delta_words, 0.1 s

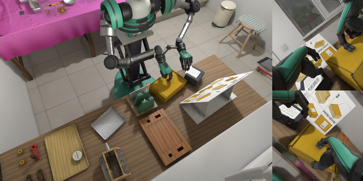R 245 992 769, -3 100 3, 66 4 -75, 58, tips 15 11 124, 24 85 125, 6 82 125, -10 40 66, -21 39 59. L 394 960 813, 16 75 -65, -19 66 72, 32, tips 15 -23 124, 24 -70 126, 6 -70 126, -10 -40 66, -21 -39 59. Base. Camera 1883, 2 84 54, 100 -3 0

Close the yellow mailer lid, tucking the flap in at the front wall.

R down 1 near 1 tipaway 0 open 1t500500500i500499500m500502500r500500500l500500500 L right 1 down 9 away 17 ccw 9 open 1t500501500i500500500r500500500l500500500 B500500500
